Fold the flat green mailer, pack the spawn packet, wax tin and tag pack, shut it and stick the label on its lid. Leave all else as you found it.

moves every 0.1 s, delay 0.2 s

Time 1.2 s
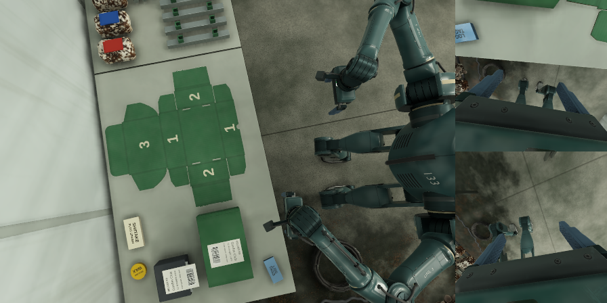C582 R592719330500600500495500600110e629677394 L550721230500600501496499600110e604677179

hold
R500498500 L500498500
R500492500e500491500 L500491500e500491500
R500483500e500482500 L500483500e500482500
R500476500e500477500 L500476500e500476500
R500472500e500476499 L500473500e500476501
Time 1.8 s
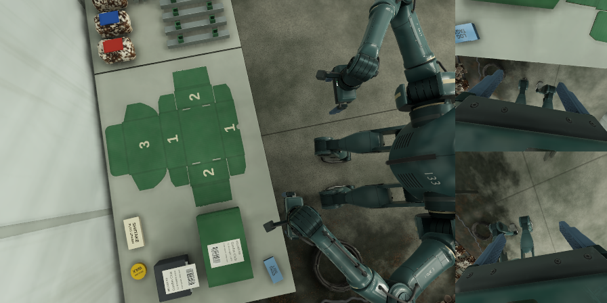C582 R592716330500600500495500600110e629676394 L550719230500600501496499600110e604676179

R500474500e500477499 L500473500e500477501
R500478500e500479500 L500478500e500479500
R500480500e500480500 L500480500e500479500
R500481500e500480500 L500481500e500480500
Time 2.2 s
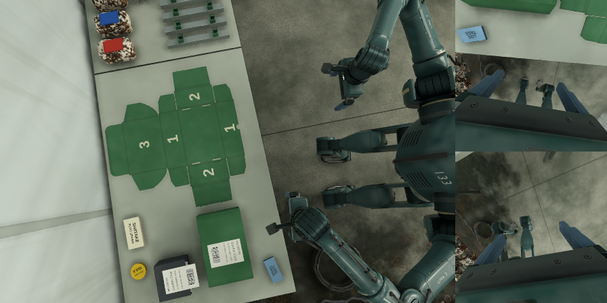C582 R593706330500600500494500600110e629666394 L550708230500600501496499600110e604666179

R500481500e500480500 L500481500e500481500
R500485500e500482501 L500486500e500483499
R500492500e500488501 L500493500e500488498
hold
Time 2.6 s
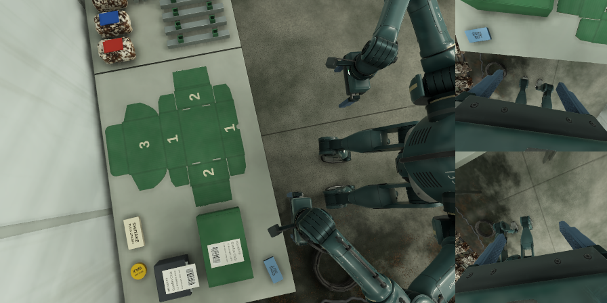C582 R592697330500600500495500600110e629657394 L550700230500600501496499600110e604658179

hold
hold
hold
hold
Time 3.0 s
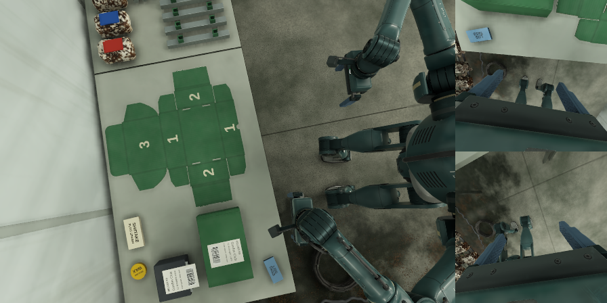C582 R593697330500600500495500600110e629654394 L550699230500600501496499600110e604655179

L500499500 B501498500
B504495501
B508491501
B511486501
B514482502
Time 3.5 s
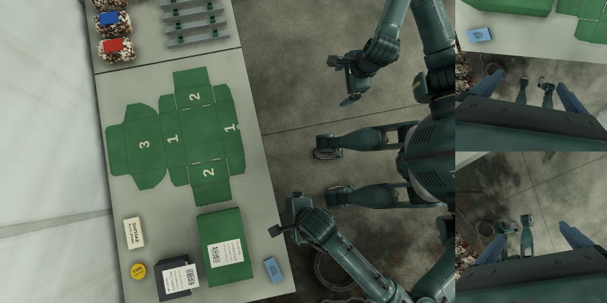C582 R592696330500600500494500600110e628654395 L549699230500600501495499600110e604655180

B517478502
B520475502
B523472503
B526469504
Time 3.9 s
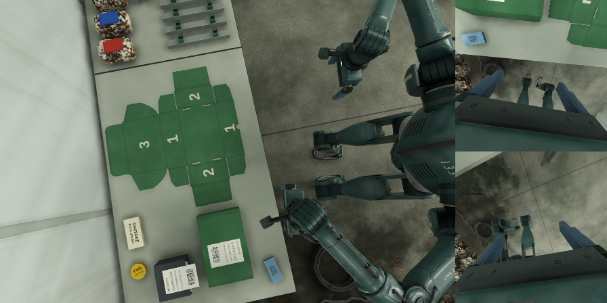C582 R586696337499600500494500600110e622654401 L544699237500600501495499600110e598655186

B527467504
B529464503
B530463503
B531461504
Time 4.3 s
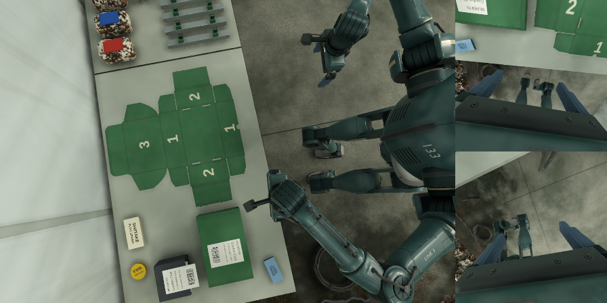C582 R574696348500600500493500600110e609654413 L533699247500600501494499600110e588655197

B532460504
B532460504
B532460504
B532461504
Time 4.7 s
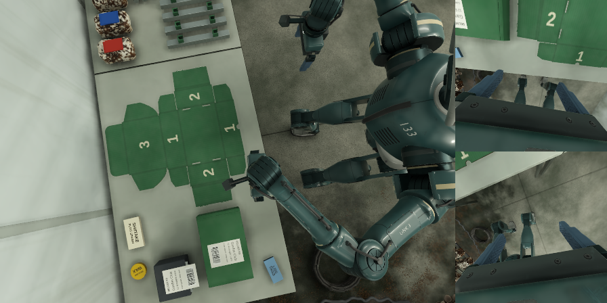C582 R560696362500600500492500600110e594654427 L520699261500600501493499600110e575655212

B531462504
B530463504
B528464504
B527467503
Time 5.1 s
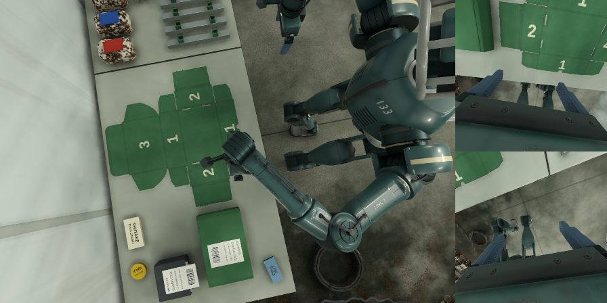C582 R545697377500600500491500600110e579654442 L506699275500600500492500600110e562655226

B524470503
B522473503
B519476503
B517479502
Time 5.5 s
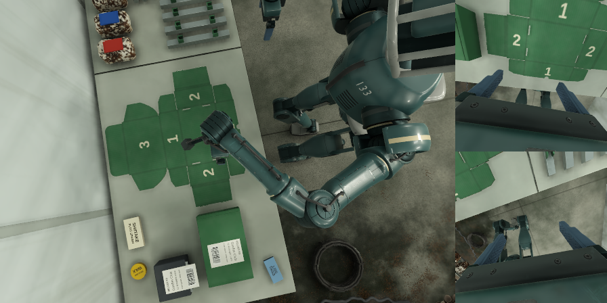C582 R532697389500600500490500599110e565654454 L494699287500600500491500600110e551655238

B514483501
B510487501
B507491501
hold
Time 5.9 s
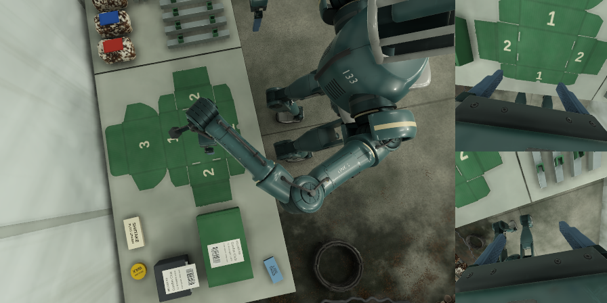C582 R523697396500600500489500599110e556654462 L486699294500600500490500600110e543655246

hold
hold
hold
hold
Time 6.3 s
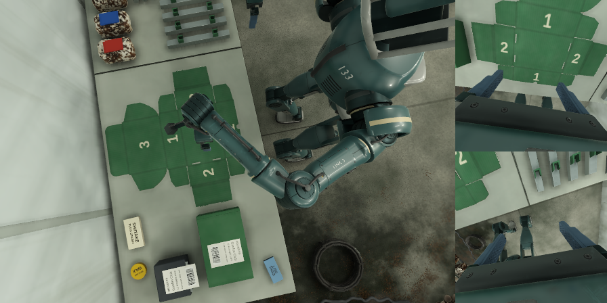C582 R521697398500600500489500599110e554654464 L484699296500600500490500600110e541655248

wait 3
L499500500
L497501501500501502500
L495502501501503504500
L492502501501505505500
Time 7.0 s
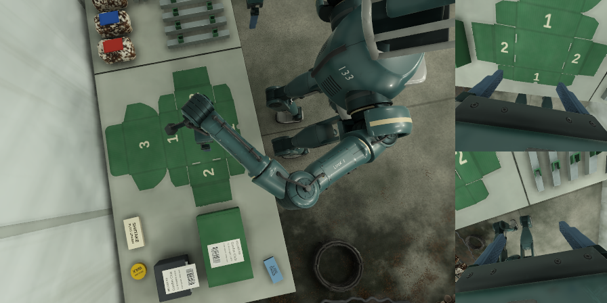C582 R521696398500600500489500599110e554654464 L484699296500600501490499600110e541655248

L489503502502506507500e502499497
L486503504502508509500e503498497
L484503503502510511500e504498495
L481502504502511513500e504499495
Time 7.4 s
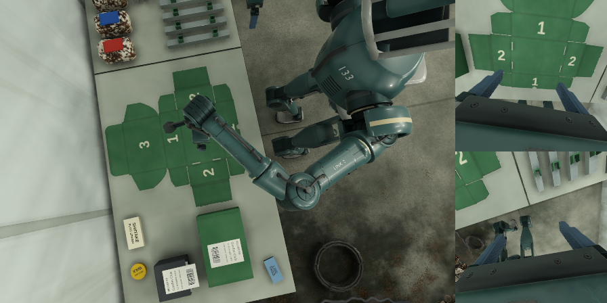C582 R521696398500600500489500599110e554654464 L480700297491600503498497600110e542655247

L479501505501513515500e504500494
L478500506501515517500e504499494
L477498507501517518500e506499492
L477496508500518520500e506500492
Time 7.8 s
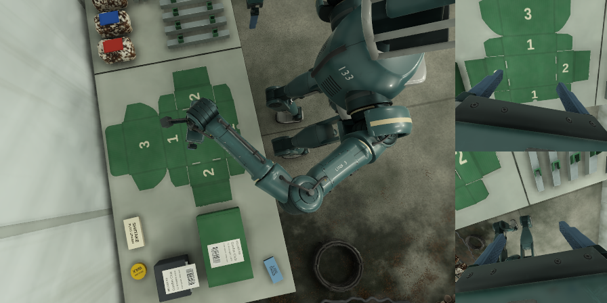C582 R521696398500600500489500599110e554654464 L472701299473596508516496599110e543655245

L477494511499520522500e506501492
L479492513498522523500e506500492
L481488515497524525500e507500491
L485485517496526526500e508500490
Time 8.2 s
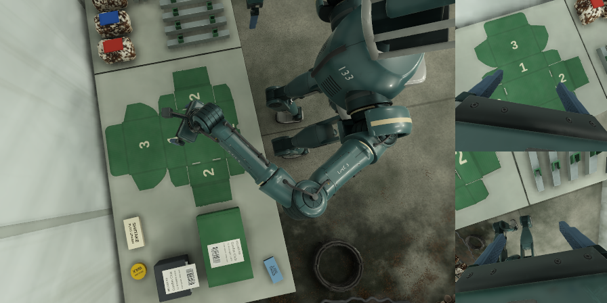C582 R521697398500600500489500599110e554654464 L462699303450585518542505591110e545655242

L487480519495526529500e508501490
L485470517493526534500e508501490
L481456513489525540500e507502491
L481444508485523544500e506501493
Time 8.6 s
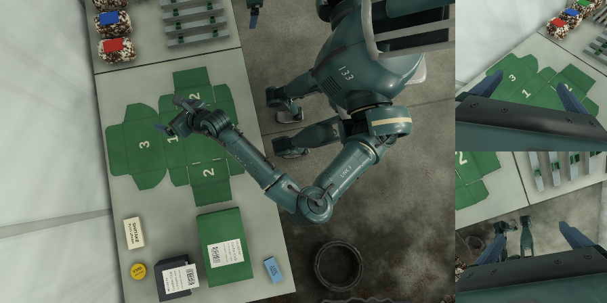C582 R521696398500600500489500599110e554654464 L456692310430562536564532569110e548655239

L487440508482522546500e506502493
L497442510480522547500e506503493
L508448513477523546500e506503493
L518455515475523545500
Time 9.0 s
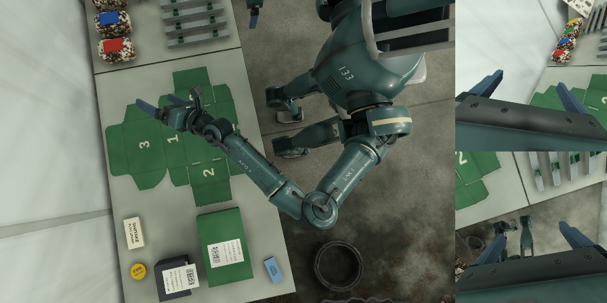C582 R521697398500600500489500599110e554654464 L450669314418523553545582536110e551655235

L526465515473523545500
L533478516471523544500e505505493
L537491514470523542500e505506493
L538505511469523539500e505505494
